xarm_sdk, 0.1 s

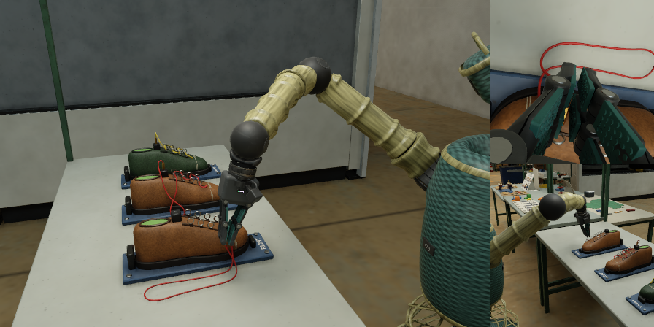R 761 106 928, 25 12 -96, 95 15 27, 6. Camera 767 969 1426, -6 -94 -35, -100 7 -1
arm.set_servo_cartesian([760.9, 105.8, 928.4, 164.3, -4.4, 100.2])
arm.set_gripper_position(47)

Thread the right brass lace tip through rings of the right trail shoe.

arm.set_servo_cartesian([759.5, 101.4, 927.2, 163.7, -4.2, 103.8])
arm.set_gripper_position(0)
